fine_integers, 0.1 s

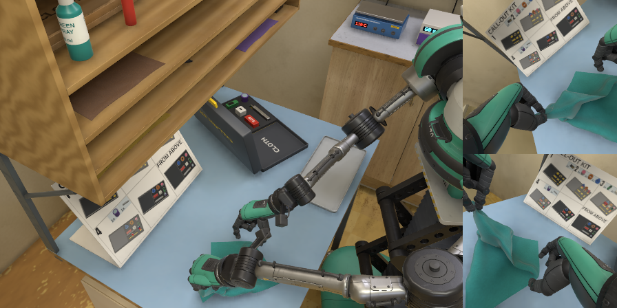R 537 137 870, 7 22 -97, 96 -27 1, 31, tips 15 15 124, 15 79 126, 6 44 75, -10 40 66, -22 39 59. L 621 303 918, -1 1 -100, -88 47 1, 0, tips 14 -37 125, 17 -51 125, 6 -45 63, -10 -43 56, -22 -42 51. Base. Camera 536 775 1846, 6 -70 -71, -100 -8 0
53719,13674,86986,-23873,-18116,-2884,3103,1517,1507,12443,1508,7860,12568,644,4361,7464,-1003,4015,6576,-2161,3881,5937,62105,30256,91756,16090,-26942,-155,0,1417,-3688,12524,1666,-5085,12541,634,-4490,6268,-1006,-4285,5588,-2176,-4166,5082,0,0,0

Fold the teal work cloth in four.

53613,14461,85546,-24865,-16893,-2989,3105,1536,1524,12445,1501,7928,12569,645,4363,7475,-1003,4006,6576,-2132,3887,5943,62111,30295,91749,16090,-26939,-150,0,1598,-5032,12100,1878,-3809,12084,634,-4461,6281,-1021,-4312,5569,-2126,-4123,5125,11,-2,2
